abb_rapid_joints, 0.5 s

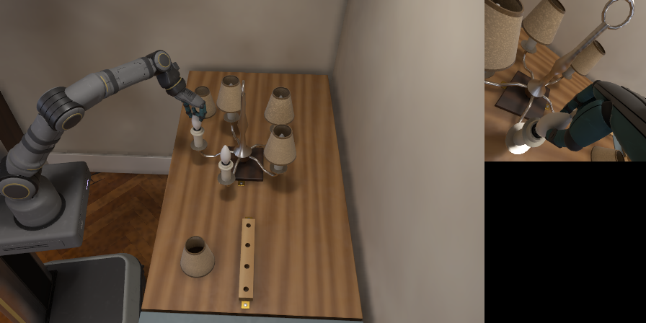R joints -3 35 43 76 120 -70 -95, 553 204 230, -1 2 -100, 87 -49 -2, 14, tips 15 20 104, 13 55 105, 6 37 59. Torso joints 495. Base. Camera 563 -802 1165, 9 65 -76, 99 -13 1
MoveAbsJ [-2.5,34.7,42.7,76.4,120.3,-70.3,-95.0], vmax, fine, tool0;
g_MoveTo 14.2;
Set_thumb [14.8,19.5,104.3];
Set_index [13.0,55.2,105.4];
Set_middle [5.8,37.4,59.3];
Set_torso [494.6];
Set_base [0.0,0.0,0.0];

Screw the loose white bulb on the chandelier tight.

MoveAbsJ [-2.6,34.8,42.6,76.2,120.3,-70.4,-95.0], vmax, fine, tool0;
g_MoveTo 14.4;
Set_thumb [-1.6,21.3,104.4];
Set_index [27.7,54.6,105.4];
Set_middle [5.8,37.4,59.4];
Set_base [-0.1,-0.1,0.0];
